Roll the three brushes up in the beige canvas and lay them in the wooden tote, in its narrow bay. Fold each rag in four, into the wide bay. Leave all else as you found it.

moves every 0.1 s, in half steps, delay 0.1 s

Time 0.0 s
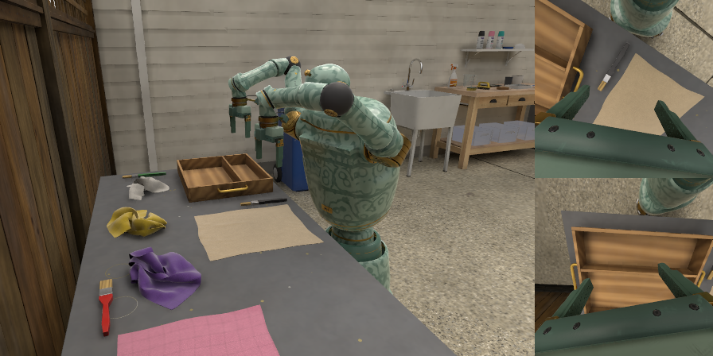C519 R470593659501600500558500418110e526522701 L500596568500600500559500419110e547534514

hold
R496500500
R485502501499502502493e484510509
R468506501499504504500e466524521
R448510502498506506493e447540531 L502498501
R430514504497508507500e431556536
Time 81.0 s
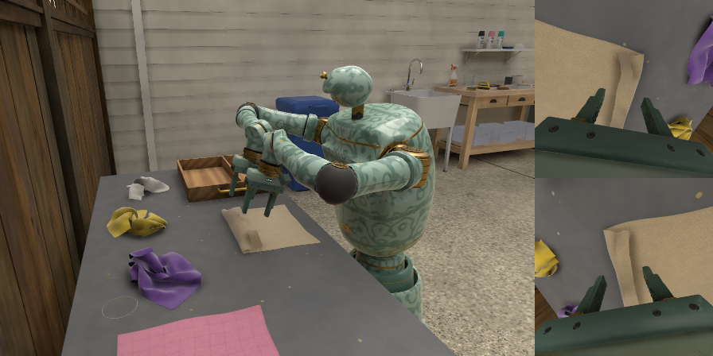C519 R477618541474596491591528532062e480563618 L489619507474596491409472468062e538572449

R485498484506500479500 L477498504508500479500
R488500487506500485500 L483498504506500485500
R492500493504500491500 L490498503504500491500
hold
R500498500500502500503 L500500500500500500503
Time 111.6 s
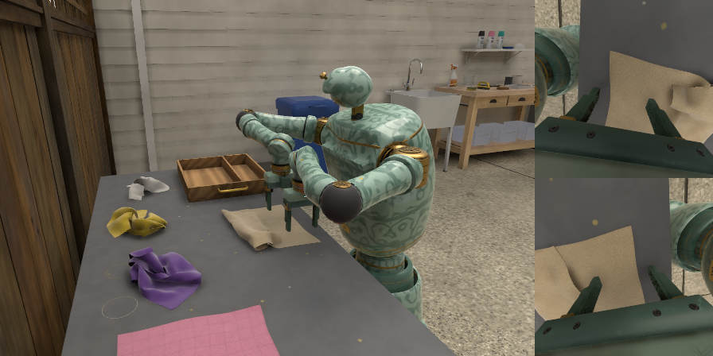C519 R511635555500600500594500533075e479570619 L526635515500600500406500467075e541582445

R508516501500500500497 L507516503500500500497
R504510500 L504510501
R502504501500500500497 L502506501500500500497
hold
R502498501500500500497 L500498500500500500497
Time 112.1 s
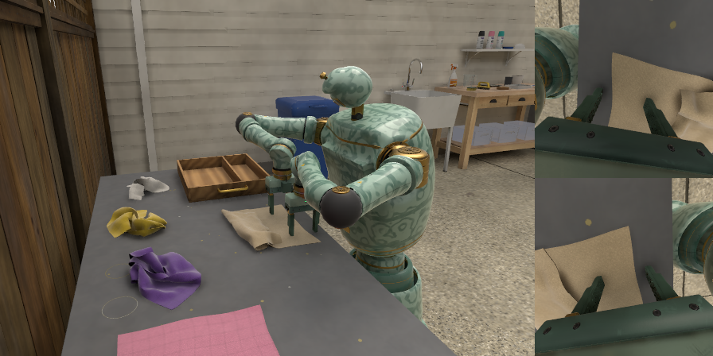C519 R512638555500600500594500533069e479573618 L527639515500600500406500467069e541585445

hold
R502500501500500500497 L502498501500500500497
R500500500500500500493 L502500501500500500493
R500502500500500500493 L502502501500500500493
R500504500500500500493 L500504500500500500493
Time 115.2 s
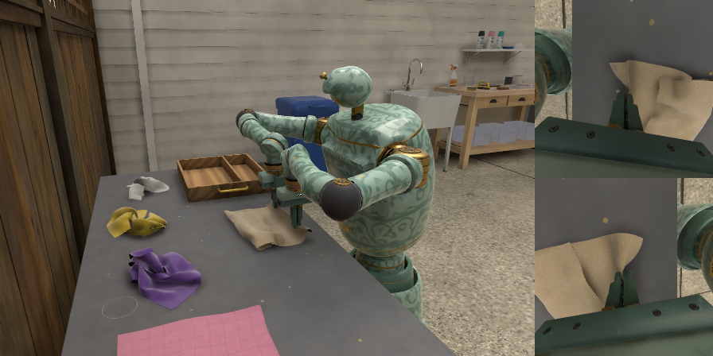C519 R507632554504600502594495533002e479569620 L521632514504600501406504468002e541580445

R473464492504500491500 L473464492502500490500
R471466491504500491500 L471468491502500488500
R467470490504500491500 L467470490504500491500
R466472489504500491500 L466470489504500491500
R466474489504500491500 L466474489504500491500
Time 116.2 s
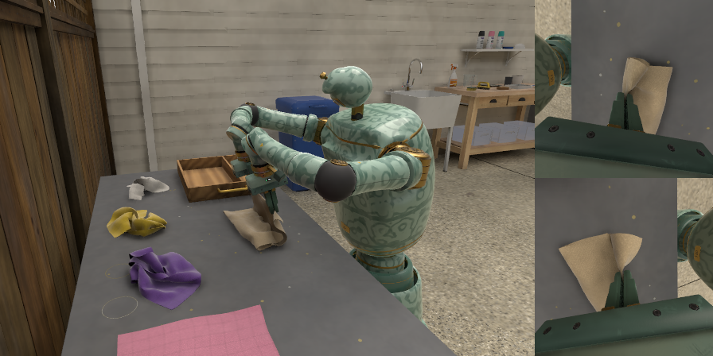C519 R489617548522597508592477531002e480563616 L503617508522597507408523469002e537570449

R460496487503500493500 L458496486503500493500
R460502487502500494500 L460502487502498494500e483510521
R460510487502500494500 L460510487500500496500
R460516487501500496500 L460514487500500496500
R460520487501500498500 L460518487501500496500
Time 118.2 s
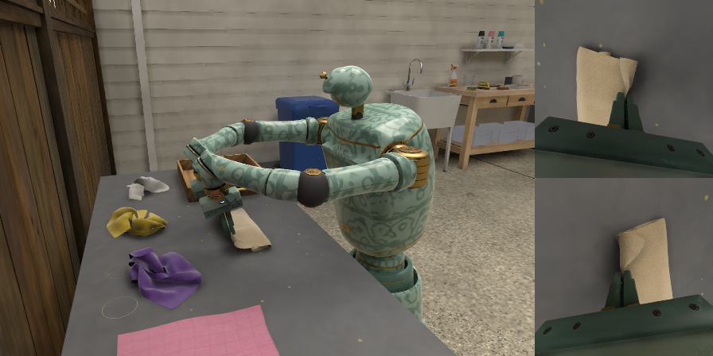C519 R459630537523597508592475532002e481575596 L473630497523597508408524468002e527581465

hold
R504494501499500502500 L502494501
R506488502 L506490500499500502500
R509480504499500502500 L510482502
R513474505499500504500 L512474502499500504500
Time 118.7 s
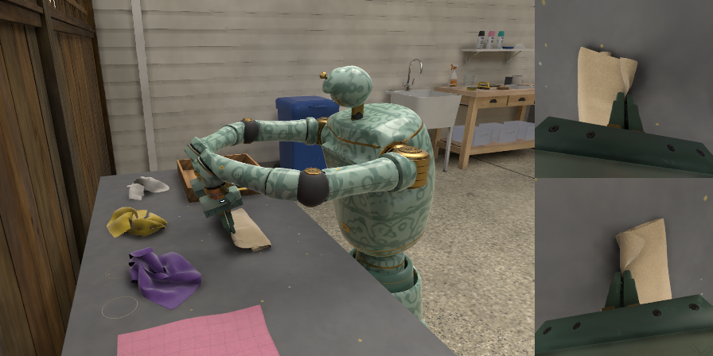C519 R459629537523597508592476532002e480574597 L473629497523597507408524468002e527580465

R515468506499500504500 L515466506499500504500
R517462506499500504500 L519462507499498504500
R519460505499500504500 L519460507500498504500
R519460507498500506500 L519462505500500504500
R519462507498500506500 L519462505498500506500
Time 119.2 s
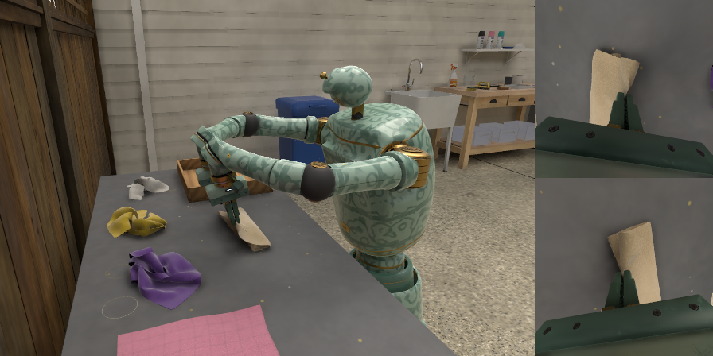C519 R463621538519598507593480532002e480568602 L477621499519598507408520467002e529575460

R517460506498500506500 L519462505498500506500
R518460504499500508500 L517462506497500507500
R518460504499500508500 L517460506497500507500
R517460506496500509500 L517460506497500507500
R517462506496500509500 L518462504496500509500
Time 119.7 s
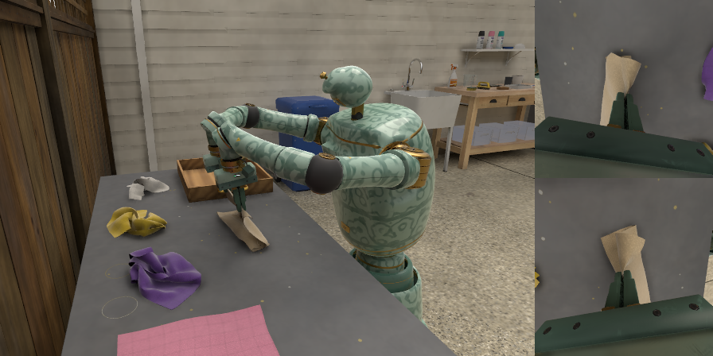C519 R468610540511599505594488532002e481560608 L482610500512599504406512467002e533567456

R515464506497500507500 L516466504496500509500
R514470503498500506500 L513470505497500507500
R510478502498500506500 L509476504
R507486503 L506486502499500502500
R504492501 L504492500499500502500
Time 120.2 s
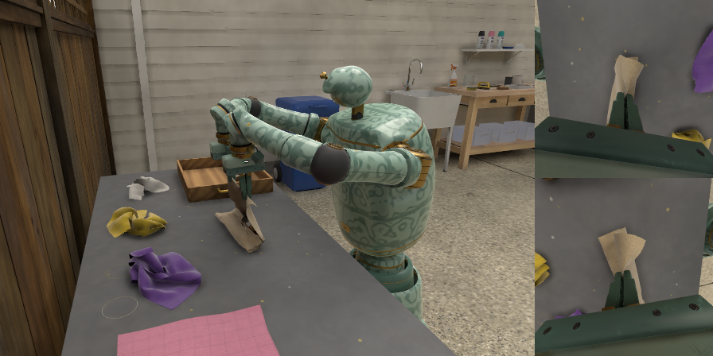C519 R471603541505600502594495533002e482555611 L485603501506600502406506467002e535562454

L502496501e501504498
Le497506501
hold
hold
hold
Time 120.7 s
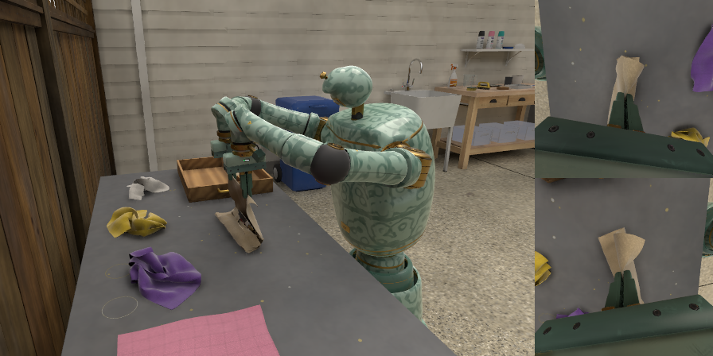C519 R471602541505600502594495533002e482555611 L485602501505600501406505467002e535562454

R502498501499500502500
hold
hold
R500496500 L502496501
R500494500 L500494500
R500490500 L500490500
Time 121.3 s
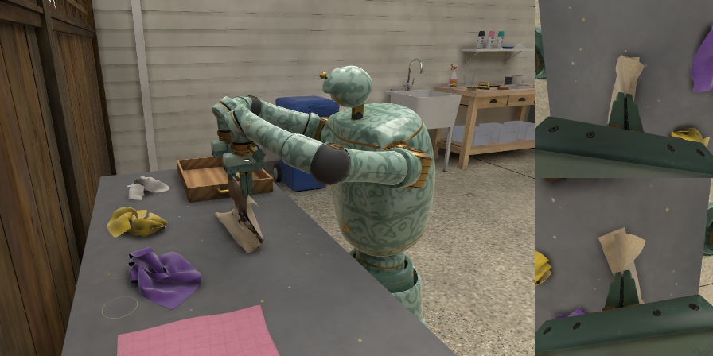C519 R471602541504600502594495533002e482555611 L485602501505600502406505467002e535562455

R502486501 L500486500
R500484500 L500484500
R500484500 L500484500
R500484500500498500500 L502486501
R500486500 L502488501
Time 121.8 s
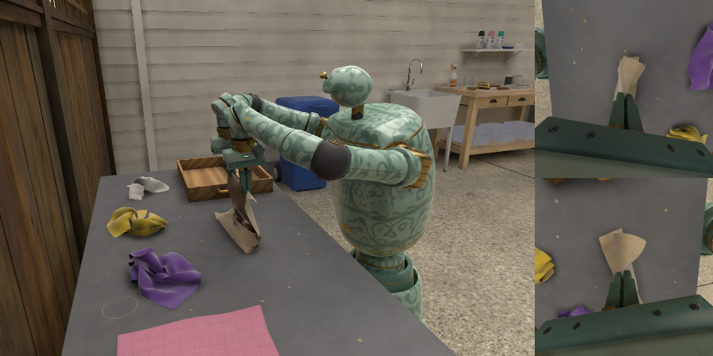C519 R471599541504600502594496533002e483553611 L484599501505600501406505467002e535560455

L500490500
R503496499 L500494500
hold
R502496501
hold
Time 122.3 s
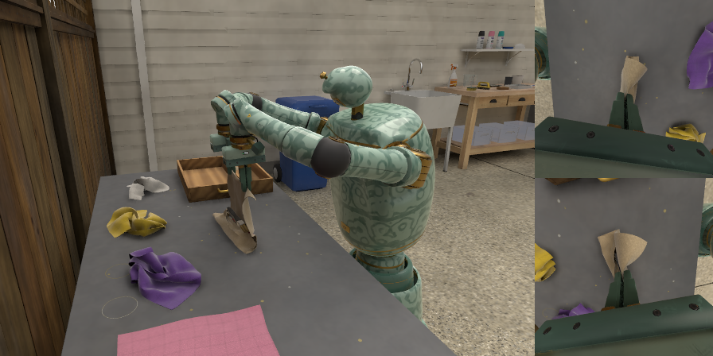C519 R471597541504600502594495533002e483552610 L484597501505600502406505467002e535559456

hold
R500500500
hold
hold
R502498501
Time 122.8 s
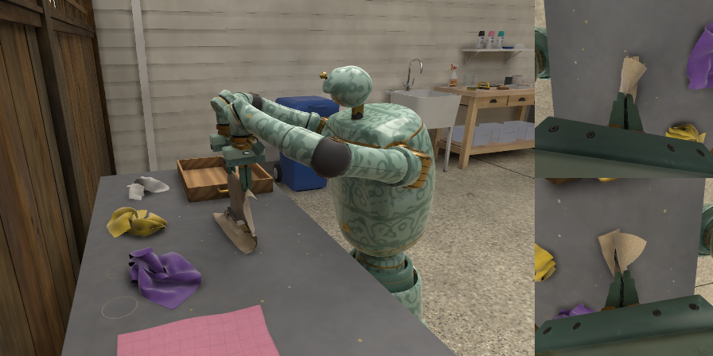C519 R470597541504600502594495533002e483552610 L484597501505600502406505467002e535559455

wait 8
R496500499 L498498499502502501500
R491502496501500498500 L493502497503502499500
R483508494501500496500 L481506493501500496500
R475512493502502494500 L473510492502500494500
R467514490503502493500 L467512490502500494500
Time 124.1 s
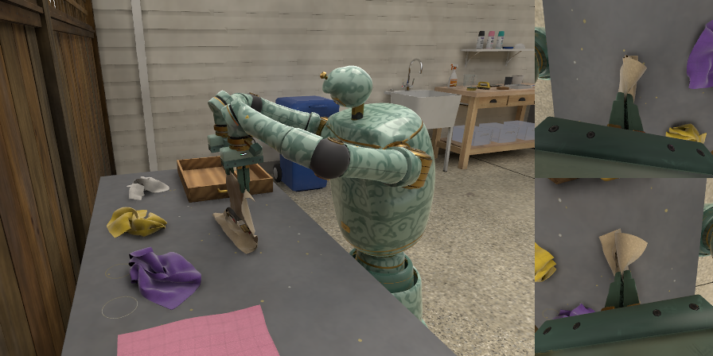C519 R468598540506600502594494533002e483553608 L482598501507600503406507467002e534560456

R462514488503500493500 L464514488502500494500
R462518488502500494500 L463518486502500494500
R462522488501500496500 L462522488501500496500
R464526488 L464526488
R466530489500500500500 L466528489
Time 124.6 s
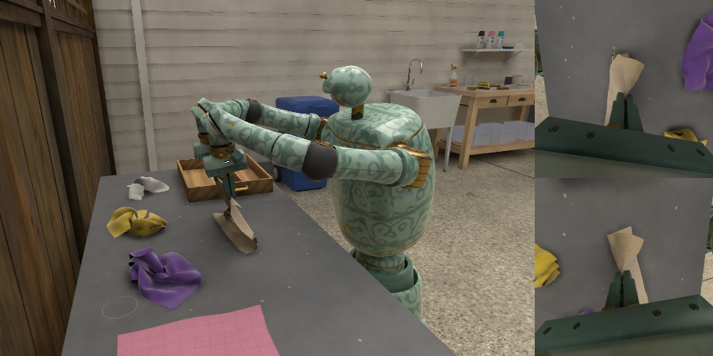C519 R459602537513599505594486532002e483558599 L473602497513599505406514468002e529563463

R469532491 L467530490
R469534491 L469532491
R470536489499500502500 L469536491
R472536489499500504500 L471536491499500504500
R473538492497500507500 L475538493498500506500
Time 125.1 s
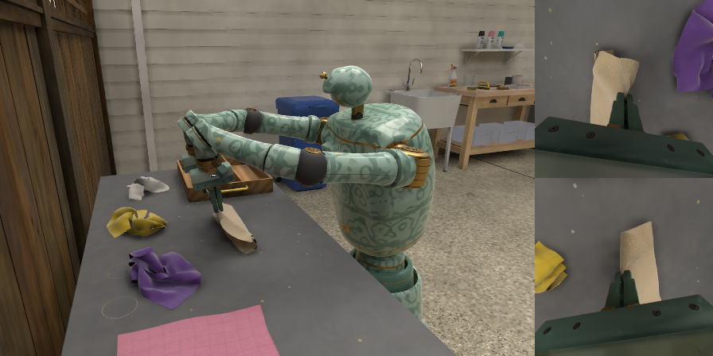C519 R449612534513599505594486532002e483566590 L463612494513599505406514468002e524571471

R477540493496500509500 L477540493496500509500
R479542492496500509500 L477542493496500509500
R479542492499500508500 L479542494496500509500
R482540496499500508500 L482540496497500507500
R486538497497500507500 L487538495499500508500
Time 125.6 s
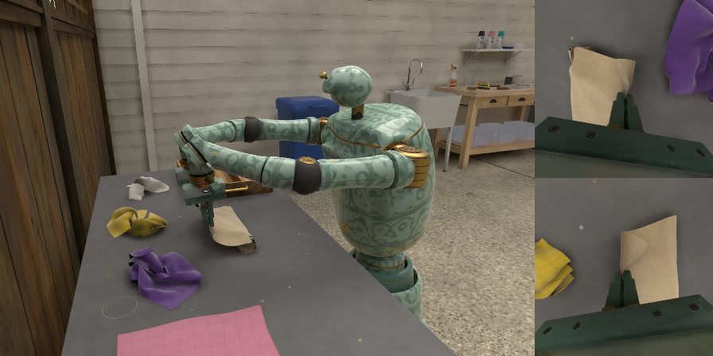C519 R444622532508600503594492533002e483572588 L458622492507600503406508467002e523577473

R490538498497500507500 L491536496499500508500
R493534497497500507500 L493534497497500507500
R494530498497500507500 L496530499498500506500
R496524499 L498526499499500504500
R498518499499500504500 L498516499499500504500
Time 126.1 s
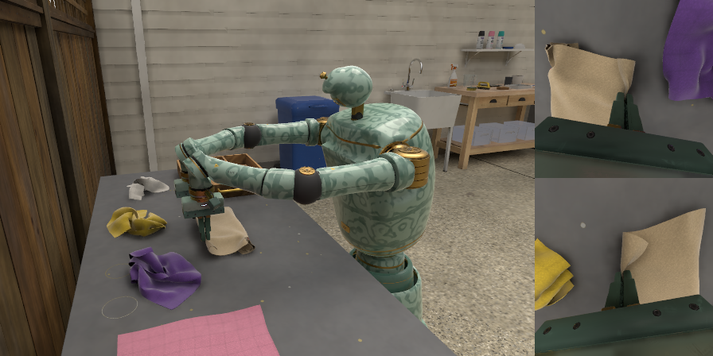C519 R441632531502600500594498533002e482577589 L455632491501600501406502467002e524583472

R500510500 L498510499
R502504501
hold
L502498501
hold
